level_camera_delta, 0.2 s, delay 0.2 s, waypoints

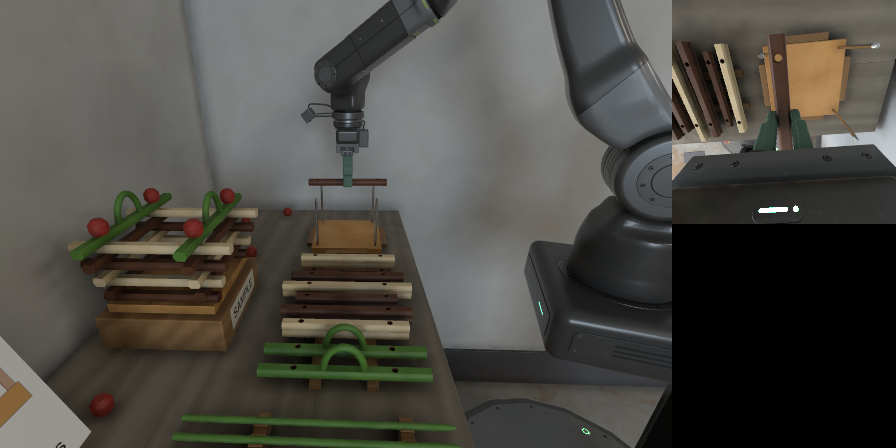R 24 224 761, 0 100 0, 4 0 100, 17. Base. Camera 397, -1 40 92, 100 1 0

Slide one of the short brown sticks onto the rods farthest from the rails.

R503500604501501500492 B500500500
